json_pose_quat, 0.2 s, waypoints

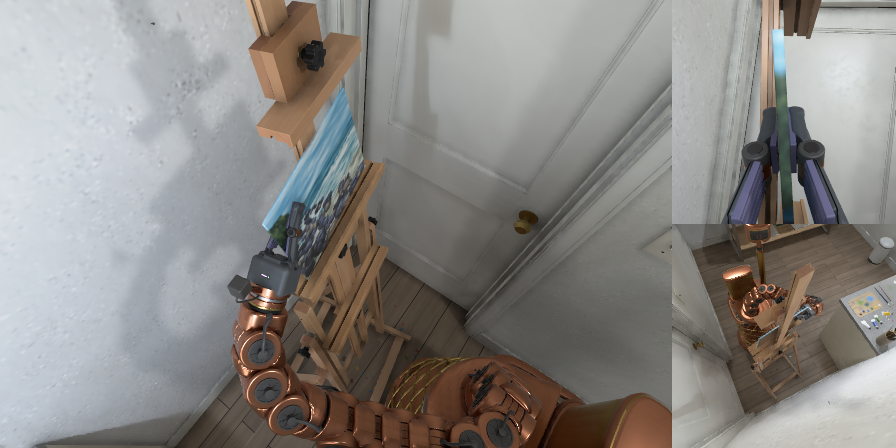R 566 121 1508, 24 -80 55, -97 -18 16, 4. Camera 300 333 2033, 32 -38 -87, -80 -60 -3
{"arm": {"position": [0.566, 0.121, 1.508], "rotation": [0.592, 0.408, -0.246, 0.650], "gripper": 0.004}}

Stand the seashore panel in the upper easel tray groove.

{"arm": {"position": [0.568, 0.117, 1.507], "rotation": [0.590, 0.415, -0.250, 0.646], "gripper": 0.000}}
